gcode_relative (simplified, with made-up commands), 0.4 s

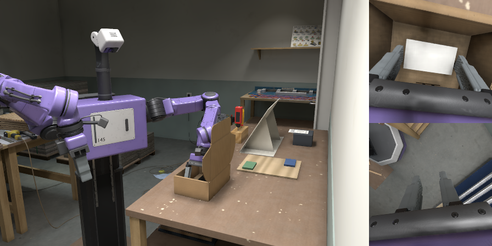R 554 -261 242, 1 17 -98, 100 -7 0, 34. L 443 228 32, 16 -34 -93, -90 -44 0, 94. Base. Camera 1372 -485 574, -80 56 -23, 58 82 -1

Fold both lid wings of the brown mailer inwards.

T2 G91 G1 X-3.4 Y-1.7 Z70.8
